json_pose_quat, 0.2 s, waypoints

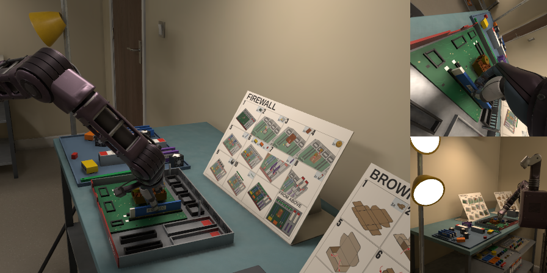R 272 -555 41, 29 -14 -95, 45 89 0, 1, tips 13 32 105, 19 46 105, 6 46 105, -9 36 47, -18 35 43. Base. Camera -335 -1201 554, 73 59 -34, 64 -77 4
{"arm": {"position": [0.272, -0.555, 0.041], "rotation": [0.161, 0.230, 0.959, -0.037], "gripper": 0.001, "thumb": [0.013, 0.032, 0.105], "index": [0.019, 0.046, 0.105], "middle": [0.006, 0.046, 0.105], "ring": [-0.009, 0.036, 0.047], "little": [-0.018, 0.035, 0.043]}, "base": [0.000, 0.000, 0.000]}

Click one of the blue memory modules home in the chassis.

{"arm": {"position": [0.272, -0.557, 0.035], "gripper": 0.000, "thumb": [0.017, 0.058, 0.092], "index": [0.017, 0.032, 0.099], "middle": [0.004, 0.035, 0.099], "little": [-0.018, 0.034, 0.044]}}
